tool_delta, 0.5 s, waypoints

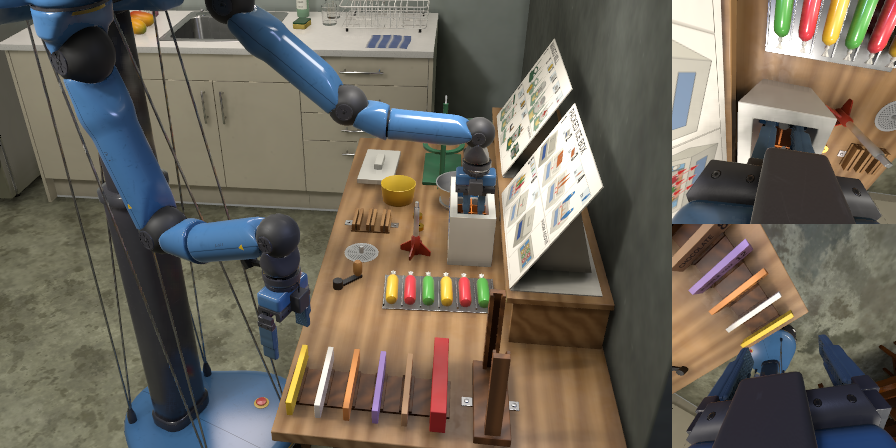R -121 867 1001, 0 100 0, -52 0 -86, 94. L 315 924 1510, 0 100 -1, -99 0 15, 24. Base. Camera 1063, -2 53 85, 100 3 0

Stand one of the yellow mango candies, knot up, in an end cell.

R500500500 L496503469500500490500 B500500500
